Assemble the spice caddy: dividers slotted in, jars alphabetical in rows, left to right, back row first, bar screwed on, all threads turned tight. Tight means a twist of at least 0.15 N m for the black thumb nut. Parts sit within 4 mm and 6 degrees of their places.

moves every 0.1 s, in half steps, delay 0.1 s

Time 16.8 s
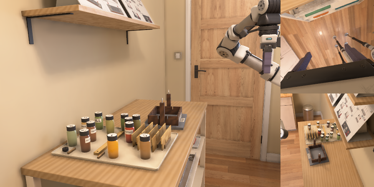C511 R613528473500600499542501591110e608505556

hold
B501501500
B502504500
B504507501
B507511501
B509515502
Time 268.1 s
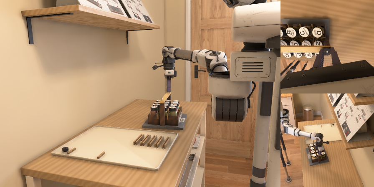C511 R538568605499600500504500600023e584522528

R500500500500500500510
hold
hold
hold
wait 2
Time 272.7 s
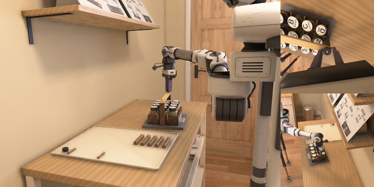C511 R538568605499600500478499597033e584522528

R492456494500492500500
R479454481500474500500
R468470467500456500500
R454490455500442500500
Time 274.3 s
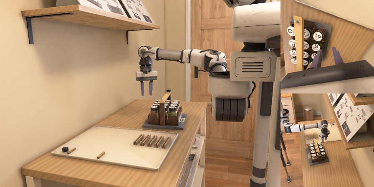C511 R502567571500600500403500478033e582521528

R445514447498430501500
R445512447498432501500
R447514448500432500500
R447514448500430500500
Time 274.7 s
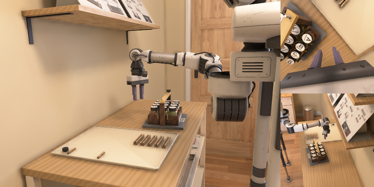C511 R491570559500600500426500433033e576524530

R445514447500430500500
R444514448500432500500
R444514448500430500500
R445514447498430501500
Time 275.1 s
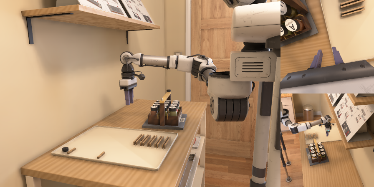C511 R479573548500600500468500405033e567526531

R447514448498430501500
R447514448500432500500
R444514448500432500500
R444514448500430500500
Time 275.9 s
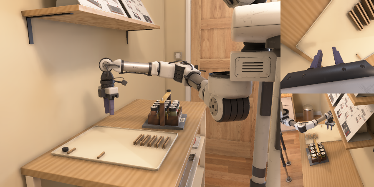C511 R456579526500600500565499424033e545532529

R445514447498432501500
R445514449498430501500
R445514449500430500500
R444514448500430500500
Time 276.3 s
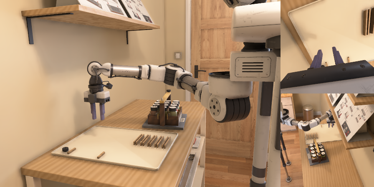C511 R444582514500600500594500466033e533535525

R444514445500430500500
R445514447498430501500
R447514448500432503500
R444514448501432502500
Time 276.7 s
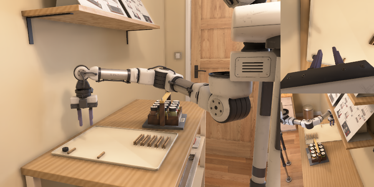C511 R432585503501600500599500516033e521537519

R445514447500430500500
R445514447500430500500
R449514451498436501500
R460510461498448501500
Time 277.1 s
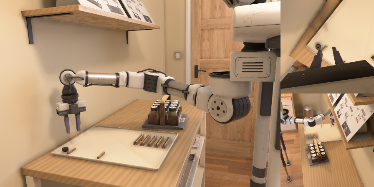C511 R421588492501600500578500562033e509539510

R473508473501464502500
R484504487501482502500
hold
hold
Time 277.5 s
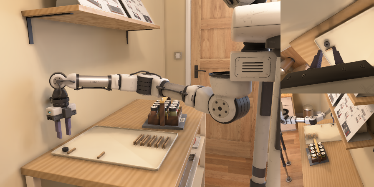C511 R415590486500600500558500582033e503540504

hold
hold
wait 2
R500516500500498500500
R500532500
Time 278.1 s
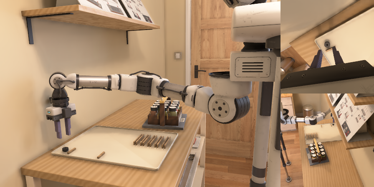C511 R414590486500600500558500582033e503541504

R500550500500498500500
R502556499
R502548499
R500534500
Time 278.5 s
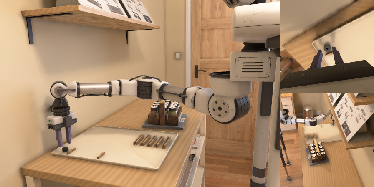C511 R415600486500600500557500582033e503545505

R500522500
R500512500
R500506500
R500504500
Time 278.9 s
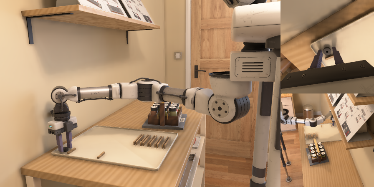C511 R415605486500600500557500582033e503548505

R500504500
hold
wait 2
R499500498500500500466
hold
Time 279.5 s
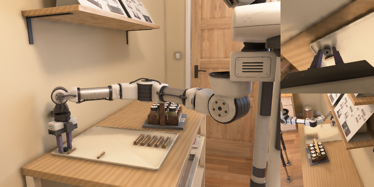C511 R415605486500600500557500582033e503548505

R500500500
hold
hold
hold
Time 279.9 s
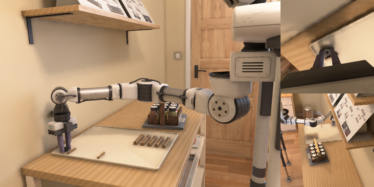C511 R415605486500600500557500582022e503548505

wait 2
R500476500
R503452500
R511432507
R523430515500504500500
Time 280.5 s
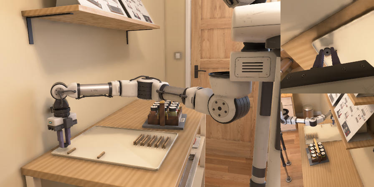C511 R415599486500600500557500582022e503546505

R546440530500508500500
R570458546500512500500
R584468555499514498500
R589472554499516498500
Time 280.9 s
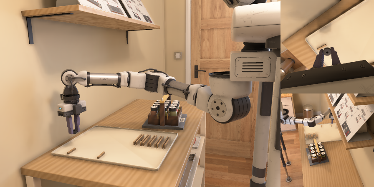C511 R426587493499600500562500578022e512539512

R590476555499516498500e586498553
R589476556499516498500
R589474556500516497500
R589474556502516499500
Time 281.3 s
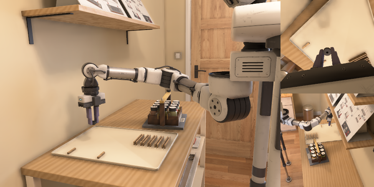C511 R444582505499600500571501571022e530538524

R589474556500516500500
R589474556499514498500e596464519
R590474555499514498500e596458512
R590474555499516498500e593472509
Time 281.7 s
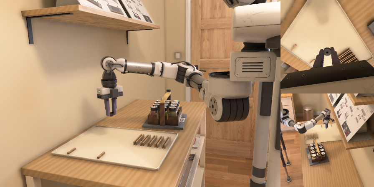C511 R463576517500600500578500563022e549533530

R589474556500516500500
R589476556502516499500
R587474555500516497500
R587474555499514498500
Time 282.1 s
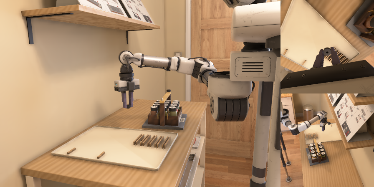C511 R482571529500600500585500553022e569529531

R587474555500514500500e582476483
R589474556500516500500e583462475
R587472555500516500500e575470474
R587474555500516500500e567486478
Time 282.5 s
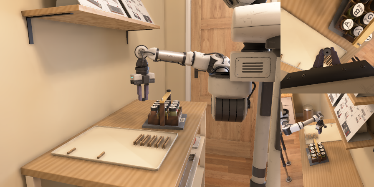C511 R501565541499600500590500543022e587525528

R584480555499514498500
R579486551499514498500
R560500538502512499500
R540510524
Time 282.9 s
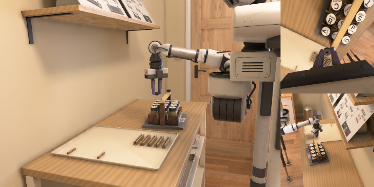C511 R518561552500600499594501533022e600523524

R520510512500502500500
hold
hold
hold
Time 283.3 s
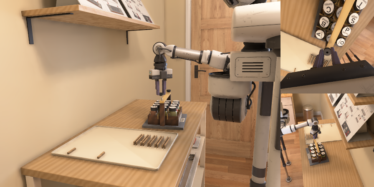C511 R522563554500600500595501532022e604525523

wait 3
R500500497
R501500494
R502500490
R503500487
R503500487
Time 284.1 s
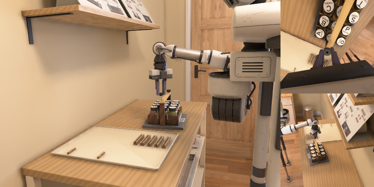C511 R522563553500600500595500532022e605525522

R501502489
R502504490500494500500
R502506490500486500500
R502506493500476500500
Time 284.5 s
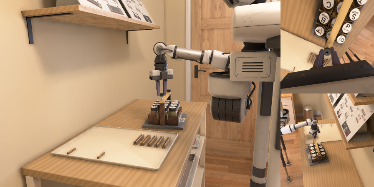C511 R522563550500600500594500533022e606525522

R500508497500466500500
R500508500500462500500e502498499
R500508500499462498500e502480493
R500504500500462500500e502484493
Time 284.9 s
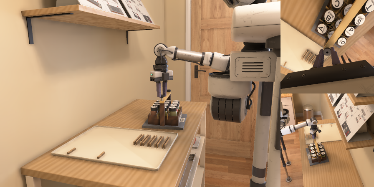C511 R522565550500600500585500553022e607526522

R500504500500462500500
R500504500500466500500
R500508500500470500500
R500510500500472500500
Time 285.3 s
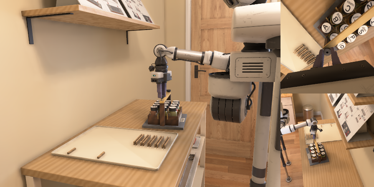C511 R523565550500600500567500574022e607525522

R500508500500474500500
R500506500500482500500
hold
hold
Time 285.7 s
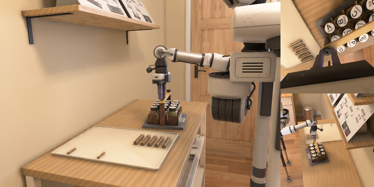C511 R523567550500600500553500585023e607528522

R502500499500546500500
R502500499500590500500
R500500497500610500500
R500500497500610500500
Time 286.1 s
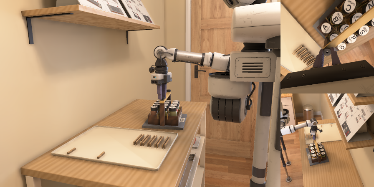C511 R523567550500600500576500565022e607526522

R500500497500610500500e500460484
R500500497500612500500
R499500498500612500500e499480493
R499500498499612498500e499494498
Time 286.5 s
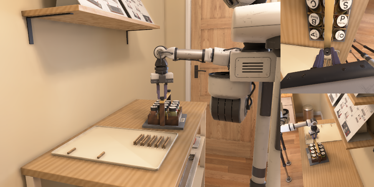C511 R523567550500600500600500490022e607518519

R499500498499612498500e500504503
R499500498500612500500e498502501
R499500498500610500500e499496498
R499500498499610498500e498502501
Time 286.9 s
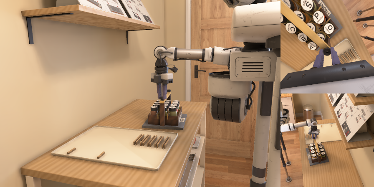C511 R523567550500600500561500421022e608518519

R499500498499612498500
R499500498499612498500e500504503
R499500498500610500500e498502501
R499500498500610500500e500506503
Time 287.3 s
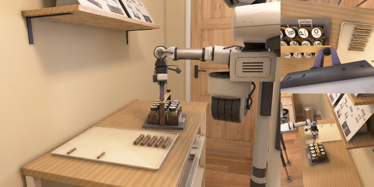C511 R523567550500600500485500401022e607517518

R499500498499610498500e498500501
R499500498499610498500e499494498
R499500498500610500500e498500501
R499500498500612500500
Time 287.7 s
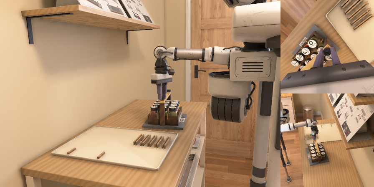C511 R523567550500600500419500442022e607517518

R499500498500612500500e498504501
R499500498500610500500e498502501
R500500500499610498500e499512506
R500500500500610500500e498500501
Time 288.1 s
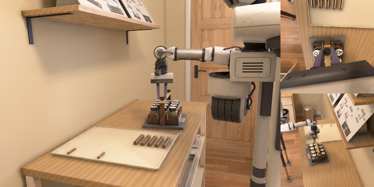C511 R523567550500600500402500519022e607517518

R500500500500610500500e498502501
R500500500499612498500e498500501
R499500498499612498500
R499498498500604497500e497498500
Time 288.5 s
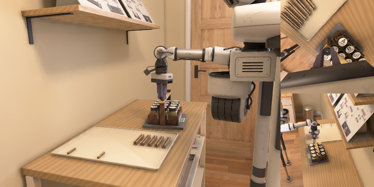C511 R523567550499600500445500584022e608518519

R500498500499566498500
Re499512506
R500498500500504500500
hold
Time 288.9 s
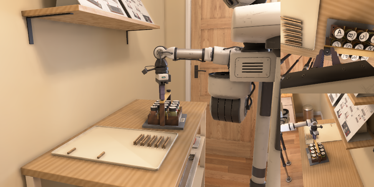C511 R523567550500600500492500600022e607518519

hold
R499498498500500500511
hold
hold
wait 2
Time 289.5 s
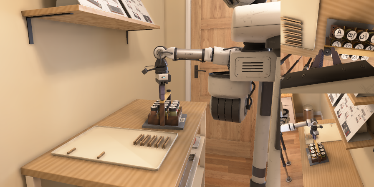C511 R522567550500600500492500600033e607518519

hold
R501502502500492500500
R503502500500452500500
R502500499500412500500
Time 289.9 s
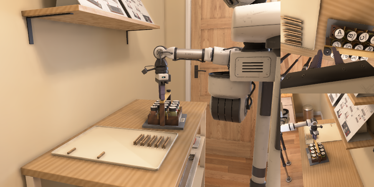C511 R523567550500600500486500599033e607518519

R500500500500390500500
R498500501500386500500
R500500500500386500500
R500500500500386500500e500508503
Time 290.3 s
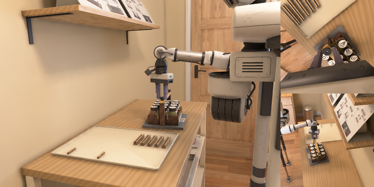C511 R522567550500600500420500560033e607524521

R500500500500386500500
R500500500500386500500e502498499
R500500500498386501500e499494498
R500500500500386500500
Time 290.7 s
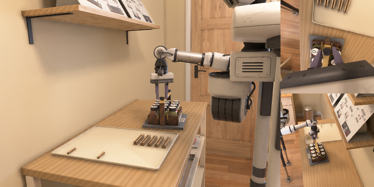C511 R523567550500600500402500481033e607526522

R500500500500386500500e500498500
R500500500500384500500
R500498500500384500500e498504501
R500500500498386501500e500494497
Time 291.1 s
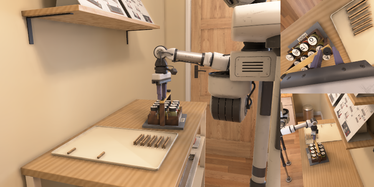C511 R523567550500600500448500414033e607526522

R500500500500386500500
R500500500500386500500e500500500
R500502500500386500500e500500500
R501500502500386500500
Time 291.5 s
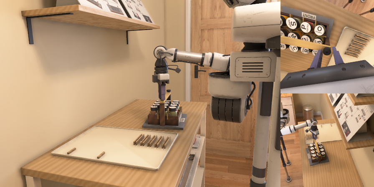C511 R523567550500600500528500404033e607527522

R500500500498386501500e502496499
R500500500500386500500
R502498499500386500500e500500500
R499500498500384500500e500494497
